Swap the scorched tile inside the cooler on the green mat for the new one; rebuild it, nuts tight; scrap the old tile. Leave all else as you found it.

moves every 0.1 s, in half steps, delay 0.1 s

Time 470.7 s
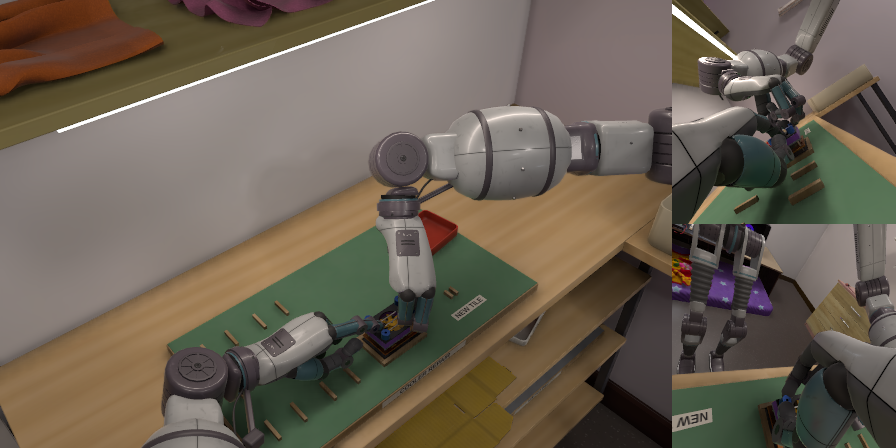C538 R526677418500600501498500400000t524544632i527571635m509554582e632622452 L496687405547579539439561449000t544404617i540364649m507450580e475648266

R499502506500554500500t503516492m500502499 Li499522506
R501504506500556500500
R502504508500556500500
R501502506500544500500
R501502506500524502500
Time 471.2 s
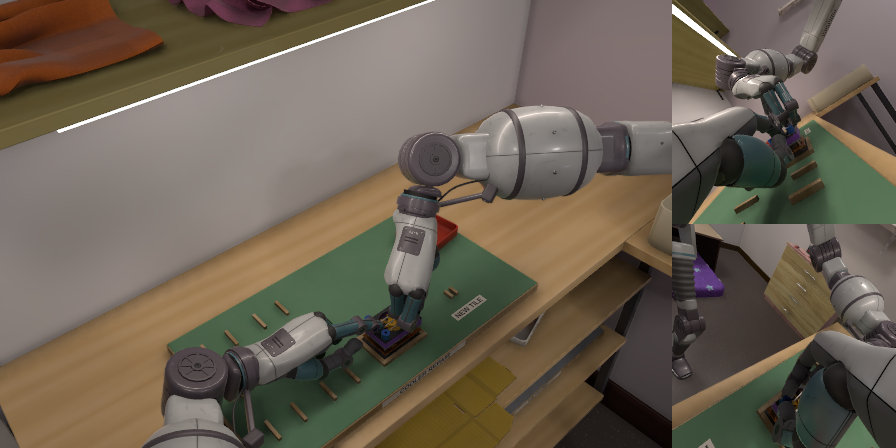C538 R526677419500600501456501410000t524544632i527571636m509556579e644623452 L496687405547579539439561449000t544404617i540364649m507450580e475648266

hold
hold
hold
R501504506500520500500e519494502
R501504506500542500500
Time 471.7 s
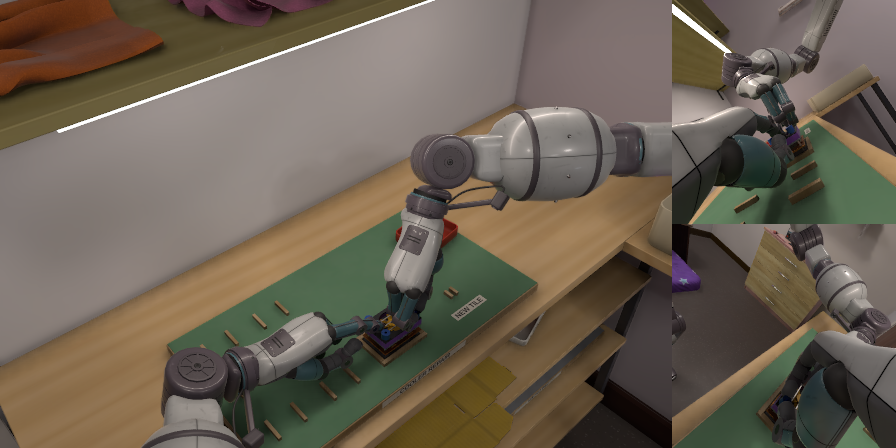C538 R526677419499600501447500415000t524544632i527571636m509556579e648623452 L496687405547579539439561449000t544404617i540363649m507450580e475648266

R501504506500554500500 Li498523507
R503502507500554500500
R503502507500554500500
R503504506500552500500 Li498522506
R501502506500536500500 Li498521506
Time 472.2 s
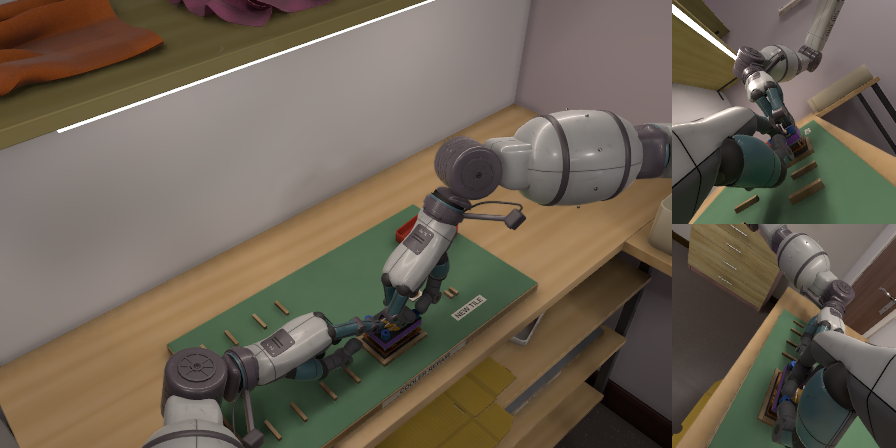C538 R526677419500600501418500443000t524544632i527571636m509556579e657623452 L496687405547579539439561449000t544404617i540363650m507450580e475648266

hold
hold
hold
R501504506500520500500
R503504507500542500500 Li499521505
